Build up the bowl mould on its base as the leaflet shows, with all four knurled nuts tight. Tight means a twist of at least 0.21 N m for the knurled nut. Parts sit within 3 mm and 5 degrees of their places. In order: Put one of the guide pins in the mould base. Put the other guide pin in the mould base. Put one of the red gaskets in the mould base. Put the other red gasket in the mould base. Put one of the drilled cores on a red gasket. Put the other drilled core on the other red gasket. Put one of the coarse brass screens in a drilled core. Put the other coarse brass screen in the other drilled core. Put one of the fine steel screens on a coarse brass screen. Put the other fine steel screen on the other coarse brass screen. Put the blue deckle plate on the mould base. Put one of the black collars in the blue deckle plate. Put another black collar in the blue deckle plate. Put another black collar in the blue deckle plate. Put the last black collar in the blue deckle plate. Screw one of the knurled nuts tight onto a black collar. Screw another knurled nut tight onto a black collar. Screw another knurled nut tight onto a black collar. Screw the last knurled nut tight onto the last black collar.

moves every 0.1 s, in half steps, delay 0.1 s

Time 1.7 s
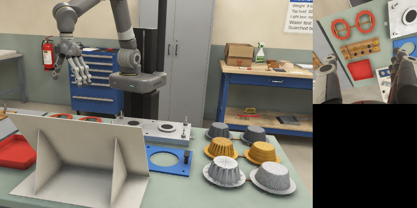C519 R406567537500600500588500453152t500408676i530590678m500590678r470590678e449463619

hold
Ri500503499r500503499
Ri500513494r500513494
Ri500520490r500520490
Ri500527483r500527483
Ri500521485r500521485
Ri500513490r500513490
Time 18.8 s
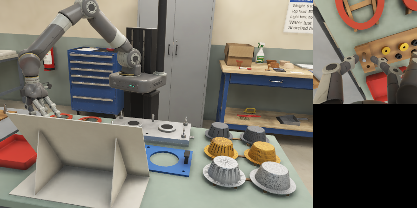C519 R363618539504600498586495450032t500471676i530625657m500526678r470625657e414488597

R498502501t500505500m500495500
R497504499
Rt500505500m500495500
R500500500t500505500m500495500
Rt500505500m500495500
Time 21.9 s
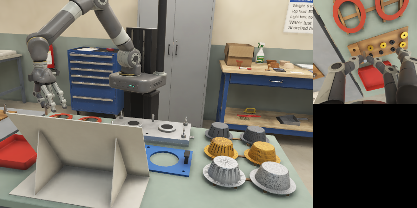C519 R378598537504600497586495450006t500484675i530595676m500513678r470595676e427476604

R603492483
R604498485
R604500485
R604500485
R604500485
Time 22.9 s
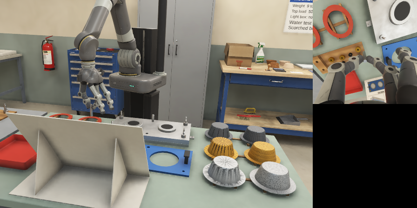C519 R435596528504600497586496450006t500484675i530595676m500513678r470595676e449467607

R604500485
R604500485
R604500485
R602506486
R601516484
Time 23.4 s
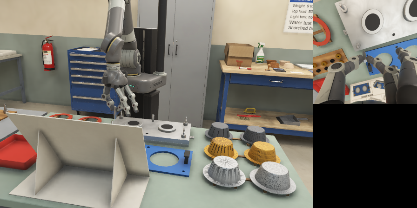C519 R464596524504600498586496450006t500484675i530595676m500513678r470595676e457468604

R599530485
R595538486
R581542487
R567542491
R546532495
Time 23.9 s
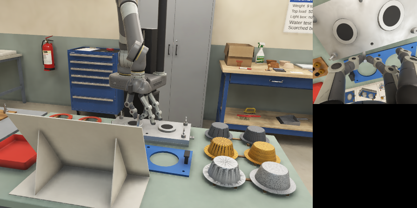C519 R490604520503600498586496450006t500484675i530595676m500513678r470595676e465473594

R527518497
R511506498
hold
hold
hold
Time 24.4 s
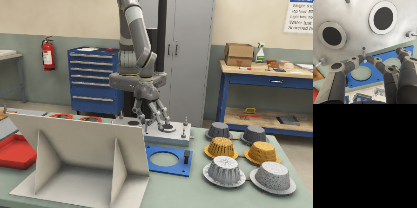C519 R497609518504600497586495450006t500484675i530595676m500513678r470595676e468475590

R502504511501500497500
R503510517500500496500
R504510514497500495500e503496505
R503508508
R502508503
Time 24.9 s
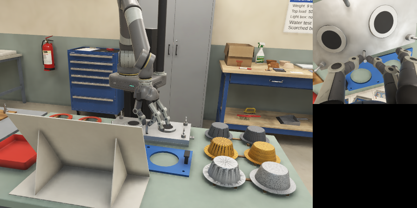C519 R498611521507600497586492450006t500484675i530595676m500513678r470595676e467475591

R500506500
R500506500
R500506500
hold
hold
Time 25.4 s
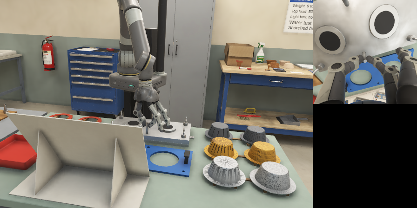C519 R498613521507600496586492450006t500484675i530595676m500513678r470595676e468475590

hold
hold
R500504500
R500508500
R500510500
R500508500
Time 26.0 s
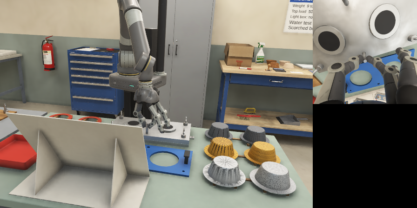C519 R498614521507600496586492450006t500484675i530595676m500513678r470595676e468475589

R498508501
R498508501
R500510500
R500510500
hold
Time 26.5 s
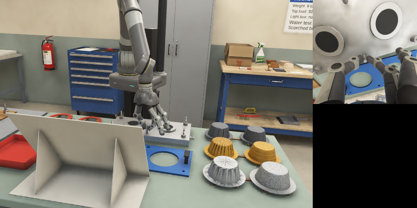C519 R498617521507600496586492450006t500484675i530595676m500513678r470595676e468477588

hold
Rt500509496m500484493
R500498500t500503499m500494498
R500488500t500499500m500501500
R500474500t500498500m500502500
R499462503t500497500m500503500
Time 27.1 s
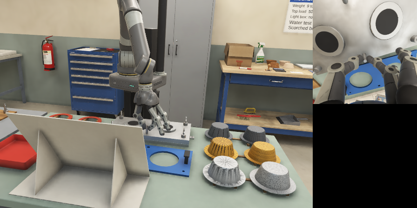C519 R498616521507600496586492450008t500483675i530595676m500515678r470595676e468476588

R497456502t500496500m500503500
R485464507t500488500i500514493m500512500r500514493
R470474512501502502500t500480500i500520489m500520500r500520489
R444488523503504501500t500474500i500522486m500525500r500522486
R421496533502506499500t500472500i500515489m500527500r500515489
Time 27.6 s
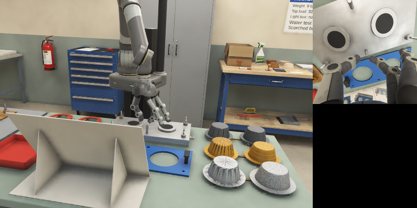C519 R495606523506600496586493450032t500472676i530607670m500527678r470607670e466472595

R407500537500506500500t500471500i500510492m500527500r500510492
R402500540501506502500t500471500i500506495m500527500r500506495
R402500543502506503500t500474500m500527499
R402500543502506503500t500481500m500520499
R402500543501506502500t500487500i500501499r500501499
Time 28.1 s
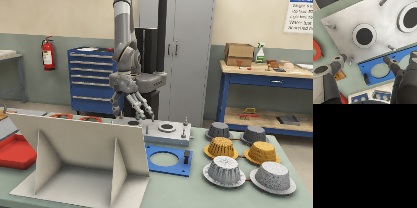C519 R470606533506600496583493445116t500430676i530623658m500570679r470623658e458467605

R401500541501506502500t500491500
R399500542501506502500
R401500541501508502500
R401500541502508503500t500500499
R401500541502506503500
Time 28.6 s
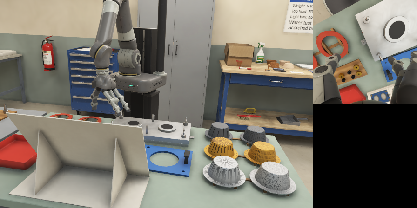C519 R442606545505600496580494440141t500416676i530624657m500580678r470624657e452465613

R402500543503506501500
R402500543503506501500
R401504541502506503500
R402510540502508503500
R404524539501508502500
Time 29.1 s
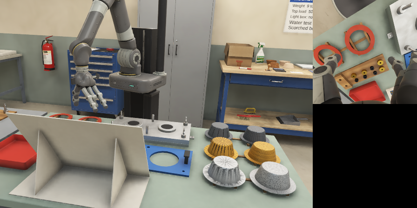C519 R415606556504600497576496436140t500417676i530624657m500581678r470624657e445465616

R407536539501506502500
R408542538502506503500
R412544536500506504500
R420546534499504503500
R433542528501504502500
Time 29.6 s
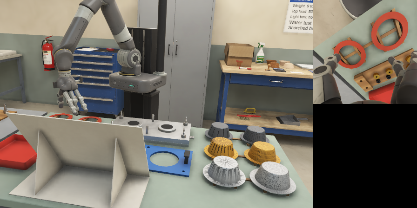C519 R389616567502600498572497431140t500417676i530624657m500581678r470624657e431470613

R452532518e471522483
R474520511499502503500
R489508505
hold
hold
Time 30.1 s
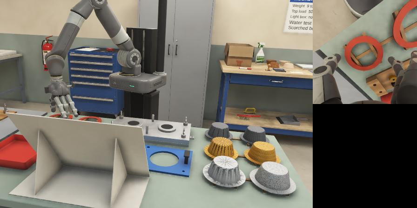C519 R378624571502600498571498429140t500417676i530624657m500581678r470624657e423475610

hold
R503508501
R502518499
R502520499
R500516500
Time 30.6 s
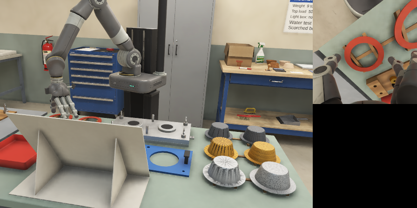C519 R378626572501600498571498429140t500417676i530624657m500581678r470624657e422476609

R500512500
R500508500
hold
hold
hold
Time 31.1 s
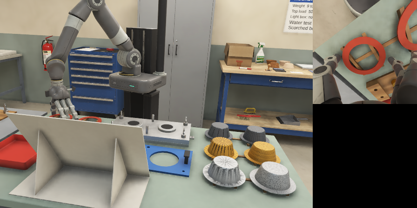C519 R378629572501600498571498429140t500417676i530624657m500581678r470624657e420478608

R500502500t500505500m500494500
hold
R500502500t500505500m500495500
Rm500495500
Rt500502500m500495500
Rt500502500m500494500
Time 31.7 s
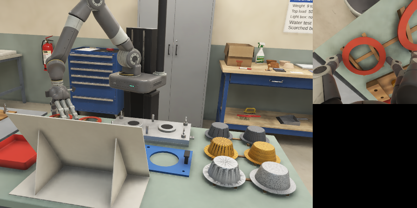C519 R378629572501600498571498429128t500423676i530624657m500574678r470624657e420478608

Rt500504500m500494500
Rt500500501m500498500
Rt500504501i500498502m500493501r500498502
Rt500508502i500493506m500488502r500493506
Rt500510502i500493506m500485502r500493506
Ri500492506r500492506
Rt500511501i500492506m500484501r500492506
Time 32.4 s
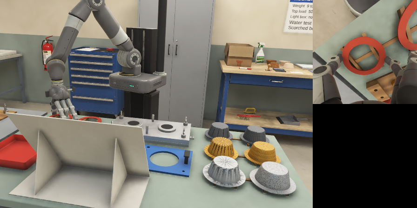C519 R378629571501600498571498429121t500424676i530619662m500568678r470619662e420478607

Ri500492506r500492506
R498498501i500492505r500492505
R500488500i500492505r500492505
R502474499i500492505r500492505
R511462498i500492505r500492505
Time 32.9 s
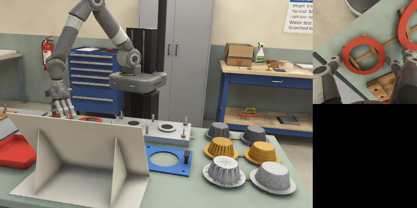C519 R378628572501600498571498429120t500425676i530607670m500568678r470607670e420477608

R525454494
R551452487502502499500
R575452481
R589452477
R597454477500502500500
